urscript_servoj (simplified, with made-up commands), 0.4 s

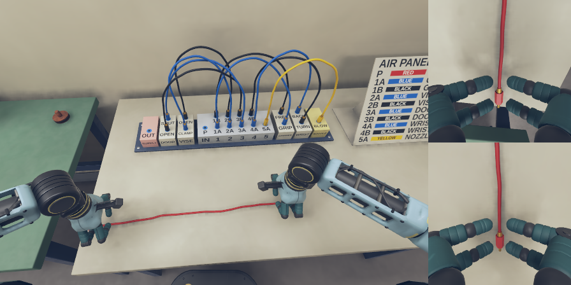R joints 20 50 -49 120 47 -90 49, 351 -202 30, 0 0 -100, 100 7 0, 16, tips 19 -16 109, 19 16 109, -19 16 109, -19 -17 109. L joints -13 78 -26 130 54 -70 59, 286 310 30, 0 0 -100, -98 -20 0, 16, tips 19 16 109, 19 -16 109, -19 -16 109, -19 17 109. Torso joints 754. Base. Head 0 54. Camera 125 1 644, 58 0 -81, 0 -100 0
right: servoj([0.3425, 0.8813, -0.8629, 2.0870, 0.8180, -1.5745, 0.8597])
right: rq_move(219)
right: set_thumb([0.019, -0.016, 0.109])
right: set_index([0.019, 0.016, 0.109])
right: set_middle([-0.019, 0.016, 0.109])
right: set_ring([-0.019, -0.017, 0.109])
left: servoj([-0.2282, 1.3698, -0.4471, 2.2697, 0.9485, -1.2147, 1.0376])
left: rq_move(219)
left: set_thumb([0.019, 0.016, 0.109])
left: set_index([0.019, -0.016, 0.109])
left: set_middle([-0.019, -0.016, 0.109])
left: set_ring([-0.019, 0.017, 0.109])
set_torso([0.754])
set_base([0.000, 0.000, 0.0000])
set_head([0.0005, 0.9488])

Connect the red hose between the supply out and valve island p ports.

right: servoj([0.3136, 0.8590, -0.8928, 2.0183, 0.7639, -1.5019, 0.8383])
right: rq_move(220)
left: servoj([-0.2015, 1.2626, -0.5062, 2.1907, 0.8718, -1.2256, 0.9542])
left: set_index([0.019, -0.015, 0.109])
set_base([0.000, 0.000, 0.0001])
